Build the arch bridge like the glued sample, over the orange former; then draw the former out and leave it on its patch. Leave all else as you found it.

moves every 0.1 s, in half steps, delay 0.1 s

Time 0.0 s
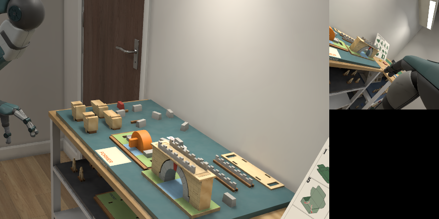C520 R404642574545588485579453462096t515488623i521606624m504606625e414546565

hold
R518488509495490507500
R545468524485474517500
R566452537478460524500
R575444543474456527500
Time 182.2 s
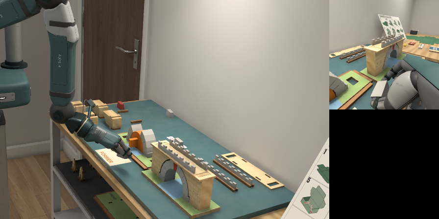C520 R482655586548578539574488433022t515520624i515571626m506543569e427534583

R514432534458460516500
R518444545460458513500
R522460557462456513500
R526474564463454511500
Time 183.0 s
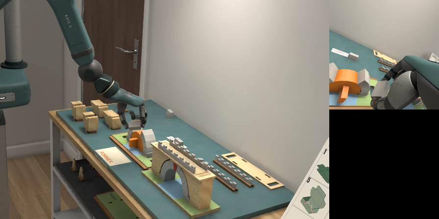C520 R490639607516599505599484504022t515520624i515571626m506543569e411515595

R521504569467452506500
R520510567469452506500
R518518556472458503500t501503500m500500499
R513526538478466502500
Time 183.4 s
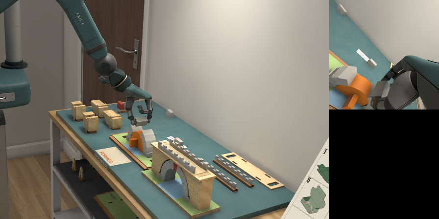C520 R494640619513598487592493538022t515520624i515571626m506543569e413518602

R507522519486482502500
R505516503
R502508498
R500504498
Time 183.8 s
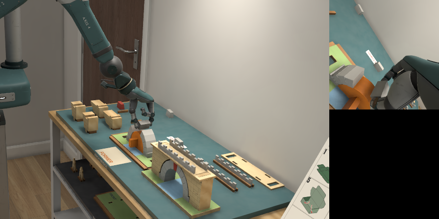C520 R496645623514597478585499552023t516520624i515571625m506543568e416522605

hold
hold
R501506494500500498500
R502512489499500496500
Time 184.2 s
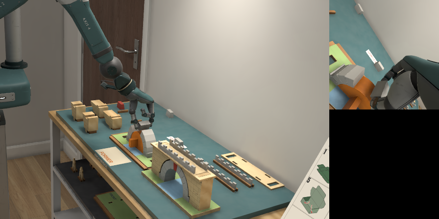C520 R496646623514597478585499552023t516520624i515571625m506543568e417522605

R502514489499500496500
R503510491
R503508493
R503506495
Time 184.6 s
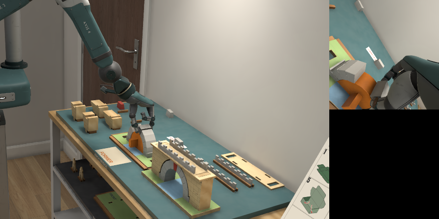C520 R497648621516596478585498552023t516520624i515571625m506543568e418524604

R502504498500500500500
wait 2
Rt500502500i500498500
Rt500499500i500499500
Rt500498500i500502500
Rt500496500i500504500
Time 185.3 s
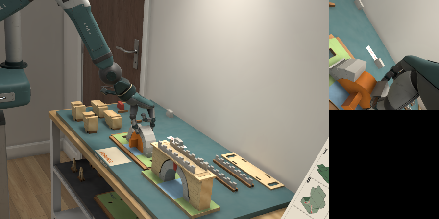C520 R497649620516596477586498552024t516519624i515572626m506543568e419524604

Rt500492500i500510500m500500502
Rt500494500m500500503
Rm500500504
Ri500502500m500500504
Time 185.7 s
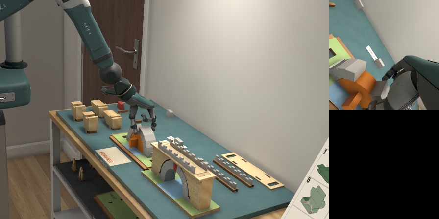C520 R497649620516596477585498552035t516512624i515581626m506543571e419524604

hold
hold
R498490500
R497474505
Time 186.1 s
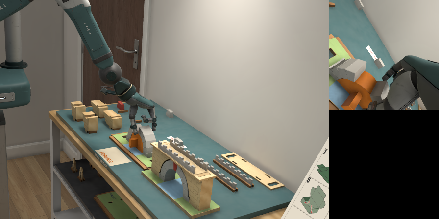C520 R497649620516596477585498552036t516512624i515582626m506543574e419524604

R506462513t500506500i500495500
R529456527502500502500
R558464538505500503500
R578482547505502505500i500497500
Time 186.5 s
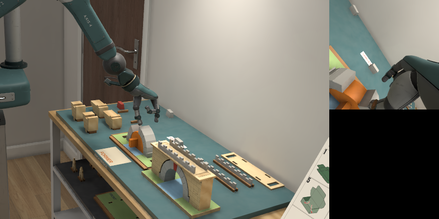C520 R502641625516596479585498552029t516516624i515578626m506543574e416521605

R587498553505502505500t499503499i500496499m500500498
R587508555505502503500t499501500i500497500m500501500
R578528549505502503500i499500500m500500501
R564556537505504503500i500501500
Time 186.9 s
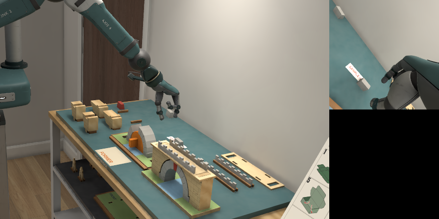C520 R520641636511598482586499551025t515519624i515574625m506544573e423532609

R543570527504504501500i500501500
R525568514504504501500
R511548504
R504522499
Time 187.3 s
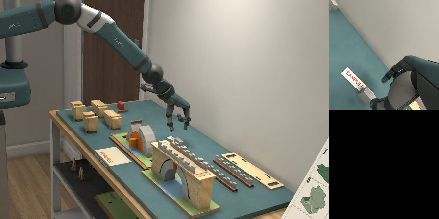C520 R528655640508598484588501548026t515518624i515575625m506543574e431549612

hold
hold
R500522498
R503544493
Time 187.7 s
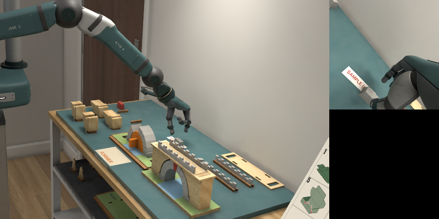C520 R529657640509598484588500548026t515518624i515575625m506543574e432552612

R505544493500502500500
R501534496
R499524496
R501518496
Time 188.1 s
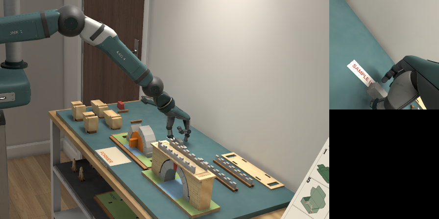C520 R529666639508598484588500547026t515518624i515575625m506543574e434558612

hold
hold
Rt500505500i500495500
hold
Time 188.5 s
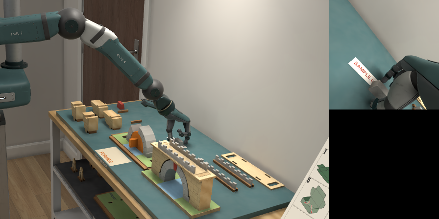C520 R530667639508598484588500547026t515518624i515575625m506543574e434560612

Rt500505500i500495500
Rt500504500i500495500
Rt500504500i500495500
Rt500504500i500495500
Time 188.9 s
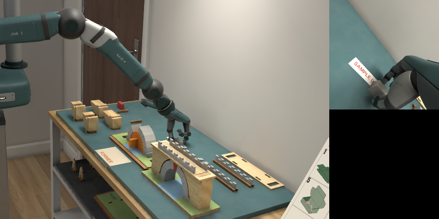C520 R530667639508598484588500547017t515524624i515569626m506543574e434560612

Rt500504500i500494500
Rt500504500i500494500
Rt500504500i500494500
Rt500505500i500494500
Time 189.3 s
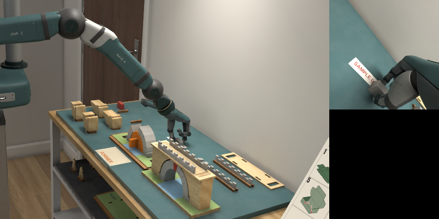C520 R530667639508598484588500547009t515528624i515562626m506543574e434560612

Rt500505500i501494500
Rt500502499i501497499
Rt500503499i501495498m500500497
hold
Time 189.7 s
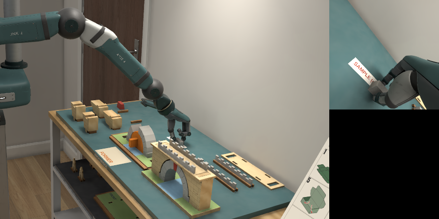C520 R530667639508598484588500547007t515530625i516560626m506543574e434560612

R500498500t500507499i500494499m500500497
R498482498m500500497
R497460496
R493434493
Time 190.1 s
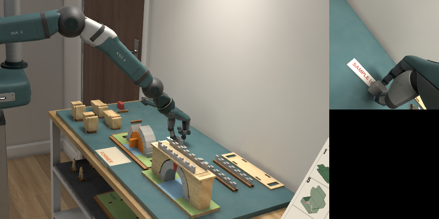C520 R529665639508598484588500547006t515530625i515560626m506543571e434559612

R489414486500502500500
R479408473500504500500t501505499i501494498m500500498
R468414459500506500500
R455436439500508500500
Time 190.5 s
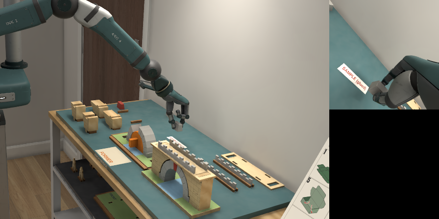C520 R526647634509598484589499546006t515530625i516559626m506544569e430544610

R441462423500510502500
R436482414500512502500
R435494412500514502500
R433500410500514502500
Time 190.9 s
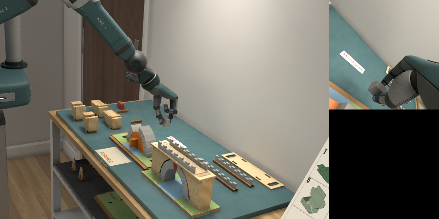C520 R513639618508598484592499538006t515530625i516559626m507544568e422528603

R433502410498514502500
R435502410498514500500
R435506410500516500500
R438522414500516502500
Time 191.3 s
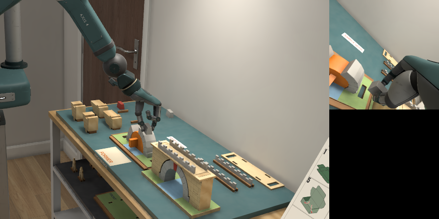C520 R499640600506598483596499528006t515530625i516559626m507544568e415519595

R443540421500516502500
R456564439500512500500
R470584457498508500500
R483582473
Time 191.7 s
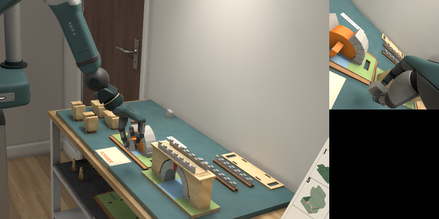C520 R488650585504598483598499517006t515530625i516559626m507544568e415519588

R491570483500504500500
R494552489
R497536492
R498524498
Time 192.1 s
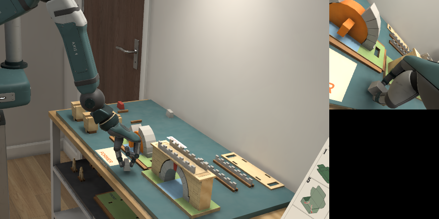C520 R486664582503598483599500515006t515530625i516559626m507544568e424529586

R498518500t501504499i501496499
R500510500t500501500i500499500
Rt500499500i500501500
Rt500497500i499503500
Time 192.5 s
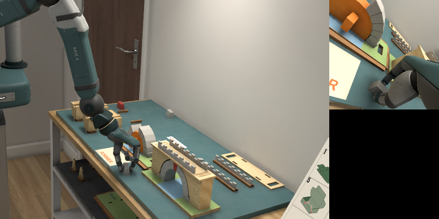C520 R486667582503598482599499515007t515529625i516560626m507544568e426532585

Rt500495500i499505500
Rt500485499i499518499m500500502
Rt500489499i500515499
Rt500494499i500511499m500500502
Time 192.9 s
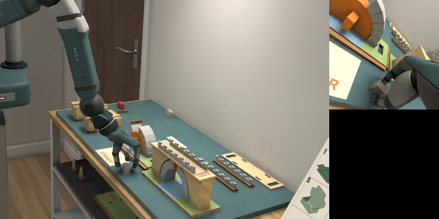C520 R486668582503598482599500515021t515521625i515570626m507543569e426533585

Ri500502500m500500504
Rt500501500m500500504
hold
hold
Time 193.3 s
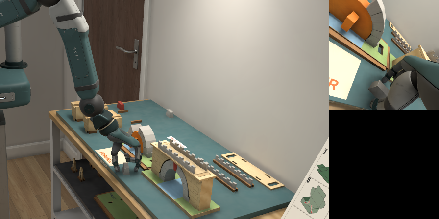C520 R486668582503598482599500515027t515518624i515576626m507543573e426533585

R498482502t500492500i500508500
R497464509500498500500m500500501
R490448526496490499500
R484442546493480497500t500497500
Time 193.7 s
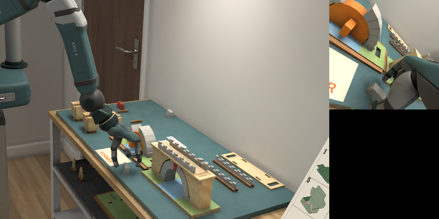C520 R485663583504598482599499517036t515512624i515582626m507543574e424529586

R477446567491472496500
R470452583489468494500
R467456589488464492500
R466458592488464492500
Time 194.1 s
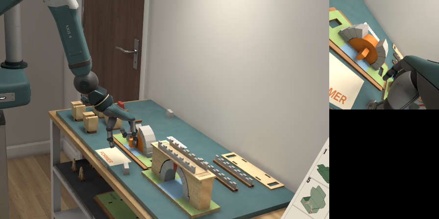C520 R480651598512596476593497538039t515510624i515583626m507543574e416519593

R466458592489464494500
R466458593490464492500
R466458593490464492500
R466460592490464492500
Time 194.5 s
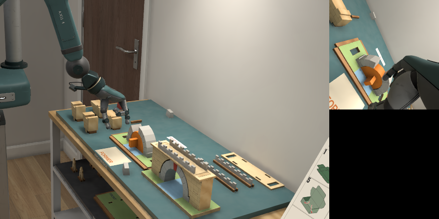C520 R473641617526593473579496562039t515510624i515583626m507543574e407512602

R466460592490464490500
R466458592492464489500
R466458592492464489500
R465458590492464489500
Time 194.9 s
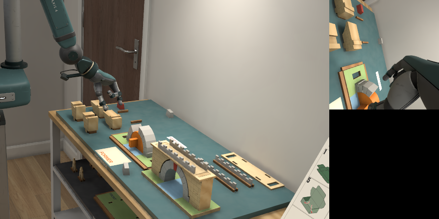C520 R467632636540588475559496581039t515510624i515583626m507543574e397507608

R465460588492466489500
R468464581494468489500
R479478553497480492500
R491492520
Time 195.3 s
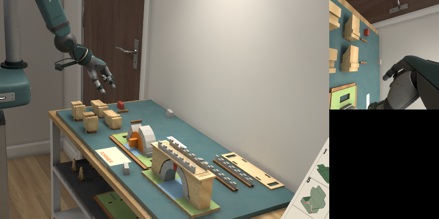C520 R461624654553583481537498593039t515510624i515583626m507543574e388503612

hold
hold
hold
hold
